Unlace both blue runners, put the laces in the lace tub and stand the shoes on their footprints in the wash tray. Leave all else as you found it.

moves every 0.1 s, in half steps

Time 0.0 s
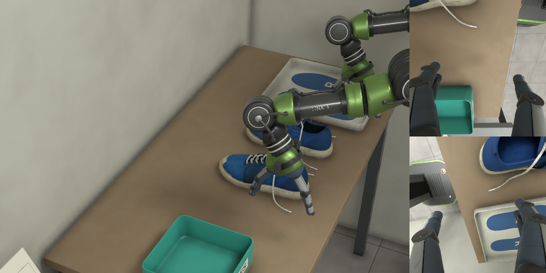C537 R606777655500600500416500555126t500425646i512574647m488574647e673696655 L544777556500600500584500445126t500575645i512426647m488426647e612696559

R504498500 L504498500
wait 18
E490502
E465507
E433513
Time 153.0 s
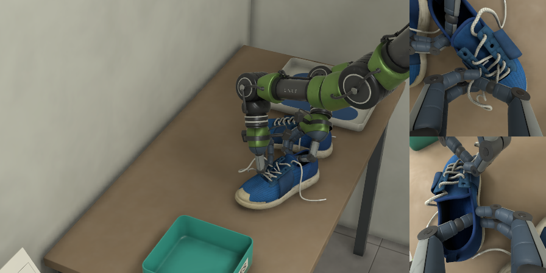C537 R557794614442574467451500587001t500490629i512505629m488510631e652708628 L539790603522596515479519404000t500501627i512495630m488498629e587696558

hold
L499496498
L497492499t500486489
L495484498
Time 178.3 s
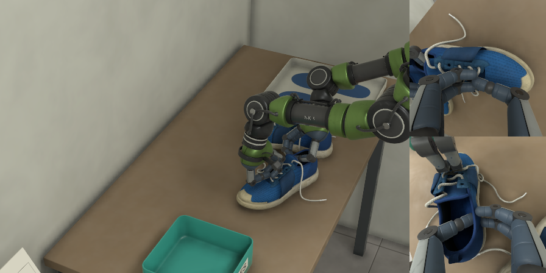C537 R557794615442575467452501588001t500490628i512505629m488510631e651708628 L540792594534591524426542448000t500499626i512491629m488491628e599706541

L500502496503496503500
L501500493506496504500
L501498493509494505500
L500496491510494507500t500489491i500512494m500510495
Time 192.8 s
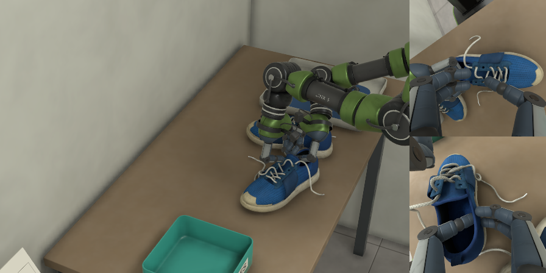C537 R557794614442574467451500587000t500490628i512505629m488510631e652708628 L552778597535593509423534447021t500519630i512481631m488481631e606708541

L523538498t500492495i500506497m500506497
L519540498t500497498i500502499m500502499
L511530500t500494497i500505498m500505498
Lt500503502i500498501m500499501
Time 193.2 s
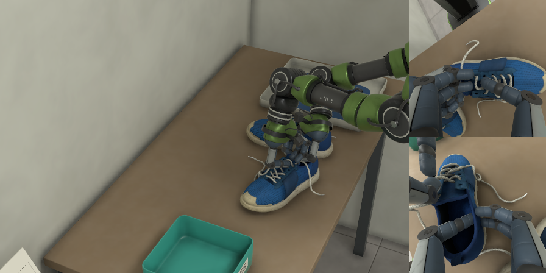C537 R557794614442574467451500587000t500490628i512505629m488510631e652708628 L555784597534594501419529448011t500513627i512486629m488486629e606707542

L503506501t500503503i500499502
Lt500504503
Lm500499501
hold
Lt500495500i500505500m500504501
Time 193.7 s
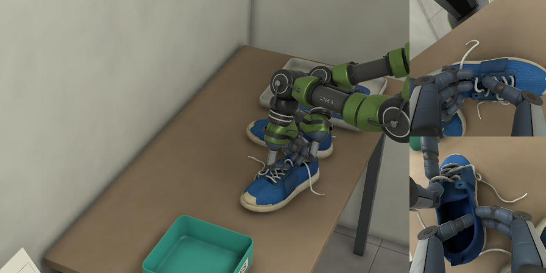C537 R557794614442574467451500587000t500490628i512505629m488510631e652708628 L556785597534594501419529449014t500516630i512485631m488485630e607707542

Lm500505500
Lt500495500i500505500m500505500
Lt500495500i500505500m500505500
Lt500495500i500505500m500505500
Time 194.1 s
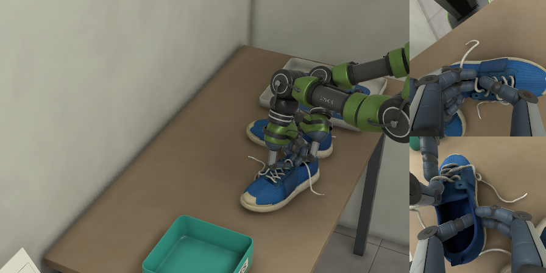C537 R557794614442574467451500587000t500490628i512505629m488510631e652708628 L556785597534594501419529449004t500511630i512490631m488490631e607707542

Lt500495500i500505500m500505500
Lt500495500i500505500m500505500
Lt500495500i500505500m500505500
Lt500494499i500506499m500506499
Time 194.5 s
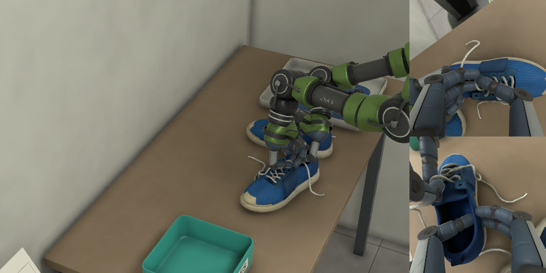C537 R557794614442574467451500587000t500490628i512505629m488510631e652708628 L556785597534594501419529449000t500506630i512495631m488494632e607707542

Lt500496497i500503498m500504497
Lt500490492i500508495m500509494
Lt500484487i500512492m500514491
L500496500t500483486i500514491m500515490
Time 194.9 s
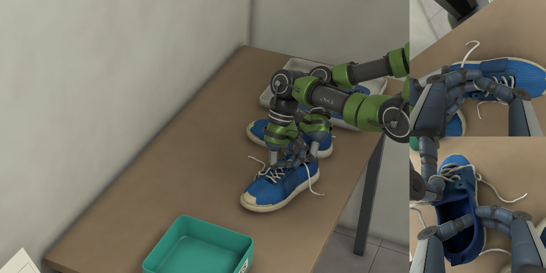C537 R557794614442574467451500587000t500490628i512505629m488510631e652708628 L556785597534594501419529449000t500504629i512497630m488496631e607707542

L497494499
L494488501t500486489m500513492
L489486500m500512492
L481482502i500511493
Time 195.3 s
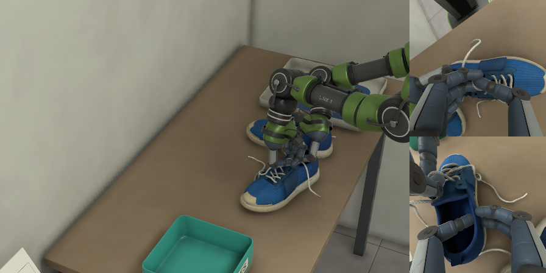C537 R557794614442574467451500587000t500490628i512505629m488510631e652708628 L555784597534594501419529448000t500502628i512500629m488498630e606707543

L472482506
L463482510
L455484516m500513491
L455486516
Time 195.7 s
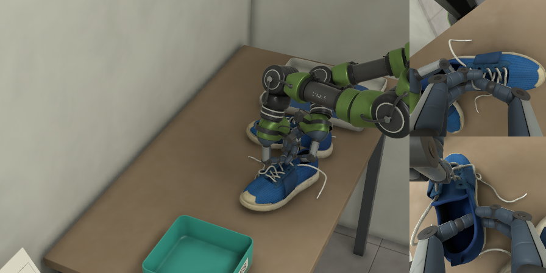C537 R557794615442574467452500588000t500490628i512505629m488510631e652708628 L550783598534594500419530449000t500501628i512499630m488497632e603706545

Lt500486489m500514489
L478488505501500502500i500512492
Lm500515488
Rm500486491
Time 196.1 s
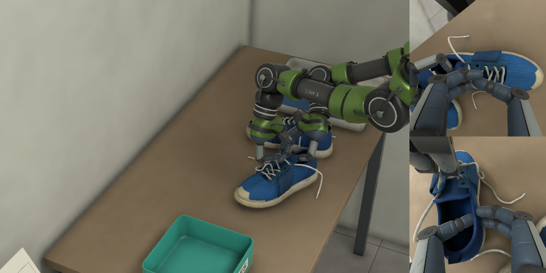C537 R556794615441574468452501588001t500490628i512506629m488510631e652708628 L547783600535594500419530449000t500500628i512500630m488496633e600705548

Lm500516488
hold
Lt500487489
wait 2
Lt500489491i500509494m500513490
Lt500502497i500497498m500500496
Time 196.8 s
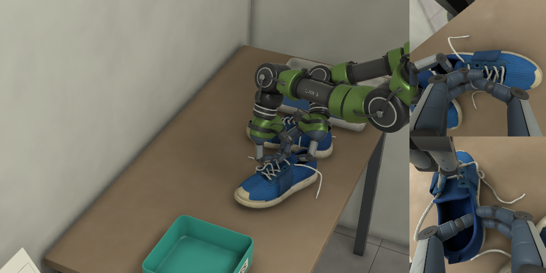C537 R556794615441574468452501588001t500490628i512506629m488510631e651708628 L547782599535594500419530449000t500500627i512500630m488496633e600705548

L496492502t500515501i500483501m500489499
L496492502t500525502i500477501m500484498
Lt500524503i500480502m500482496
Li500487501
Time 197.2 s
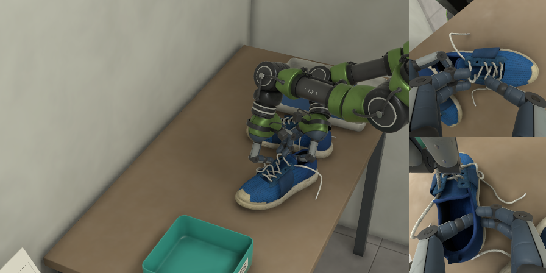C537 R556794615442575467452501588001t500490628i512506629m488510631e651708628 L546781600534594501419529449027t500523629i512479631m488479631e600704548

Lt500506500m500492499
Lm500497500
Lm500500501
L504500500
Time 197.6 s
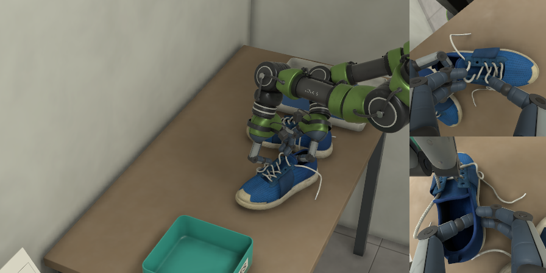C537 R556794615442575467452501588001t500490628i512506629m488510631e651708628 L546781600534594501419529449034t500526629i512475631m488475631e600705548

L507494501
L509482505
L505468506502500499500
L501460506506498499500
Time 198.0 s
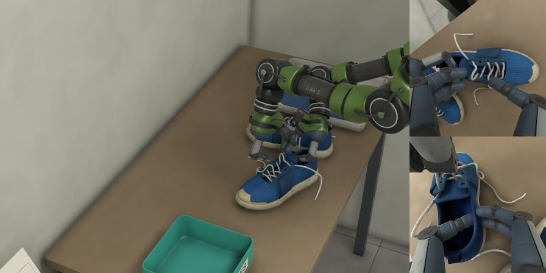C537 R556794615442575467452501588001t500490628i512506629m488510631e651708628 L547779601534594501419530449034t500526629i512475631m488475631e601705547

L496462502512494497500
L496470495520488495500
L494478492527486492500
L495484489531484491500
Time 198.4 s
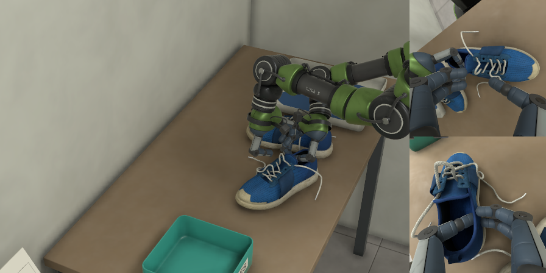C537 R556794615442575467452501588001t500490628i512506629m488510631e651708628 L546774601535593511423536448034t500526629i512475631m488475631e602706544

L495488489529484491500
hold
L498496496510494498500
hold
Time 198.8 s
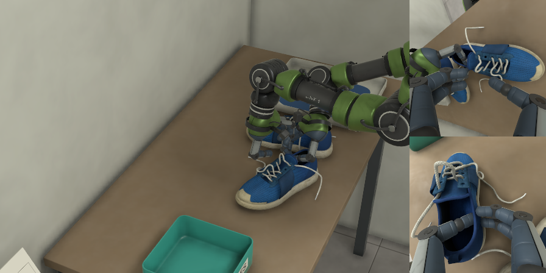C537 R556794615442575467452501588001t500490628i512506629m488510631e651708628 L545773600538589525428545448034t500526629i512475631m488475631e603707540

hold
hold
L505502498503486501500t500495501i500505500m500505500
L509506496504470505500
L512510492507458506500t500495500i500505500m500505500
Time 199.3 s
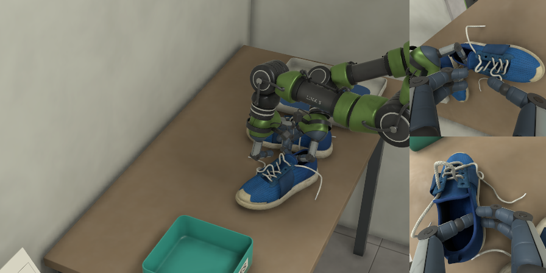C537 R556794615442575467452501588001t500490628i512506629m488510631e651708628 L546773600536589528431545444028t500523630i512478631m488478631e604708539

L512510492507454506500t500494500i500505500m500505500
L512512492507452506500t500499500i500501500m500501500
L512510492507452506500t500495497i500504498m500504498
L512510492507450506500t500498500i500503500m500503500
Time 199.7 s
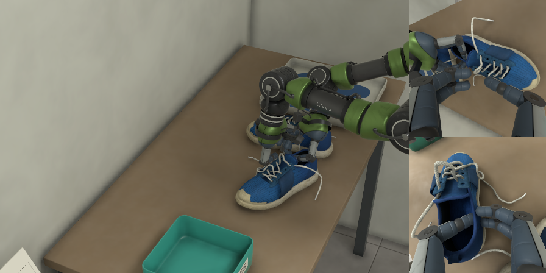C537 R556794615442575467452501588001t500490628i512506629m488510631e651708628 L547775599524589540446546430020t500519629i512482631m488482631e610709534

L512512492506450504500t500494497i500504498m500504498
L513512494507452506500t500491495i500507497m500507497
L513512494507452506500t500501500i500500501m500500501
L513510494507452506500t500503503
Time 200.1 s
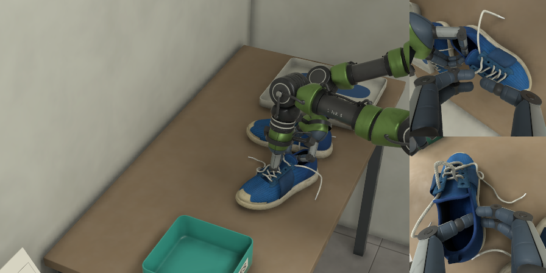C537 R556794615442575467452501588001t500490628i512506629m488510631e651708628 L548777598509588547465547419008t500512626i512487628m488487628e615710530

L512510492509452505500t500505504i500497502m500497502
L515512493509452505500
L513512494507452506500
L513512494506452504500
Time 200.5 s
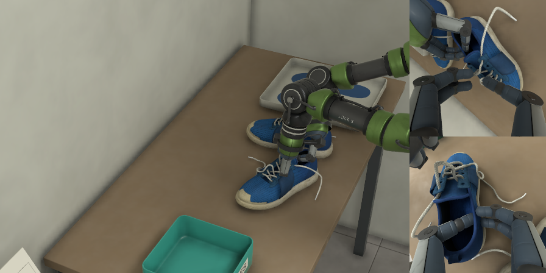C537 R556794615442575467452501588001t500490628i512506629m488510631e651708628 L550779597493586551486550415015t500516629i512484631m488484631e620711526

L512512497506454504500
L507518501506462504500
L503522507503474503500
L498530514503484501500
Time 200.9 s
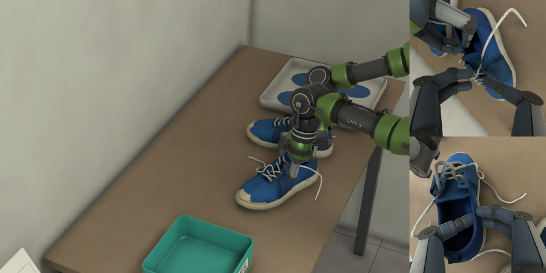C537 R556794615442575467452501588001t500490628i512506629m488510631e651708628 L551781597481584551503553415015t500516629i512484631m488484631e622711524

L495532518
L496524515
L498514510
hold
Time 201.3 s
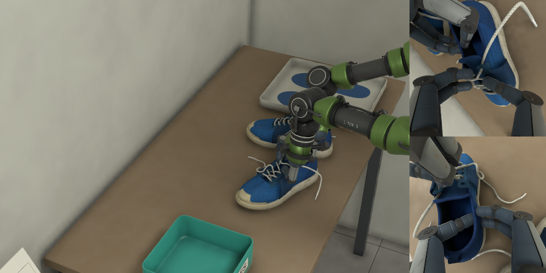C537 R556794615442575467452501588001t500490628i512506629m488510631e651708628 L550786599479583551507553416015t500516629i512484631m488484631e620711526

hold
hold
Lt500497501i500504500m500504500
Lt500496501i500505500m500505500
Lt500496500
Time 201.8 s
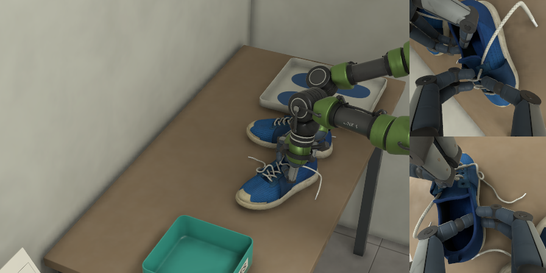C537 R556794615442575467452501588001t500490628i512506629m488510631e651708628 L550786599479584551507553415009t500514629i512488631m488487631e620711526

Lt500495500i500505500m500505500
Lt500495500i500505500m500505500
Lt500499500i500505500m500505500
Lt500501500i500505500m500505500
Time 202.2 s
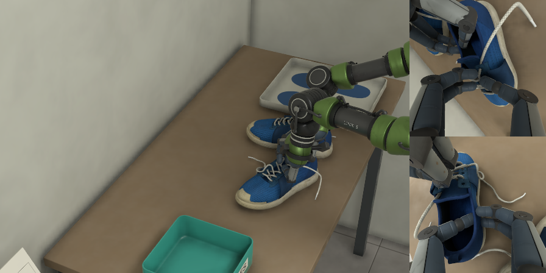C537 R556794615442575468452501588001t500490628i512506629m488510631e651708628 L550786599479584551507553416003t500512630i512492631m488492631e620711526

Li500500499m500505500
Li500499500m500505500
Lm500505500
Lt500496498i500504499m500502498
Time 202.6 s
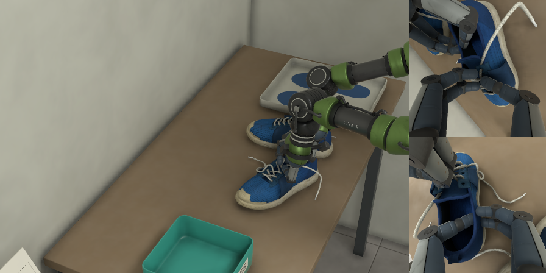C537 R556794615442575468452501588001t500490628i512506629m488510631e651708628 L550786599479584551507553416000t500513629i512492631m488498631e620711526

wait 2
Lt500496498i500504498
Lt500495498m500501500
Lt500497499m500500501
hold
Lt500497499
hold
L499494503
L496490502
L494482501
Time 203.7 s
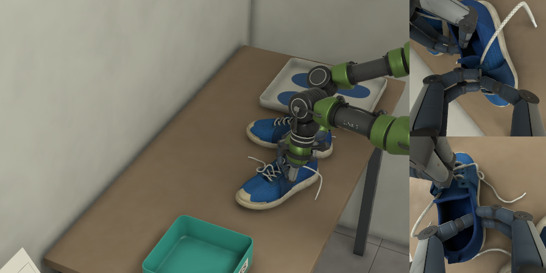C537 R556794615442575468452501588001t500490628i512506629m488510631e651708628 L550786599479584551507553415000t500512629i512493632m488498630e620711526

L491474500
L488470497t500497499i500503499m500502499
L482466499t500497499
L473462503t500497498m500503498
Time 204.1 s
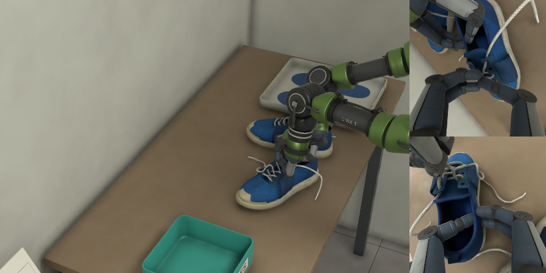C537 R556794615442575468452501588001t500490628i512506629m488510631e651708628 L548782599479583551507553416000t500508628i512497629m488498630e620711527

L463460510t500496498i500503499
L452462520m500504498
L449466527t500496498i500503499
L460476523t500496497i500503498m500504498
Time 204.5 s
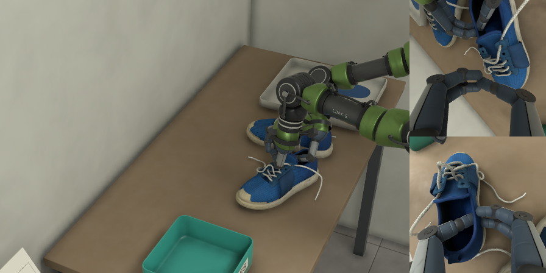C537 R556794615442575467452501588001t500490628i512506629m488510631e651708628 L542776601479583551507553416000t500507627i512498629m488499629e615710531

L478488514t500495497i500503498m500502498
Li500504498m500503498
Lt500494497
L500498500t500498500i500501500m500501500
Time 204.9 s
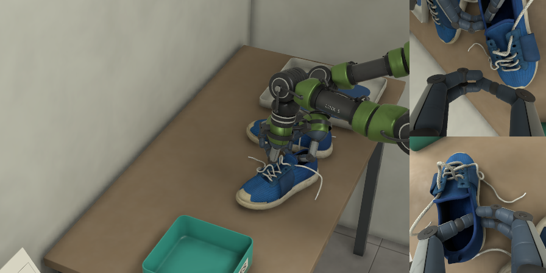C537 R556794615442575467452501588001t500490628i512506629m488510631e651708628 L538774604479583551507553416000t500506627i512499629m488499629e613710533

Lt500501502i500499501m500498501
Lt500501501
Li500499500
L502500499t500505501i500494501m500494501
L504502498t500513501i500485501m500485501
L506502499t500514501i500481501m500480501
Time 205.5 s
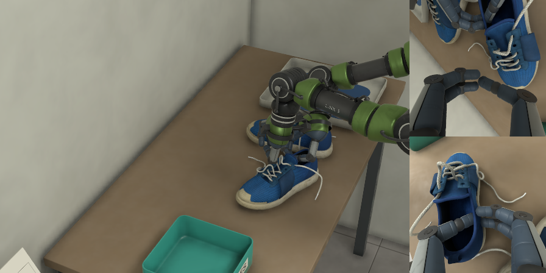C537 R556794615442575467452501588001t500490628i512506629m488510631e651708628 L538774604479583551507553416002t500511629i512493630m488493631e613710533

L507500501t500515500i500483500m500483500
L509486500t500509500i500488500m500489500
L510472498500502500500i500494500
L510464493498510501500
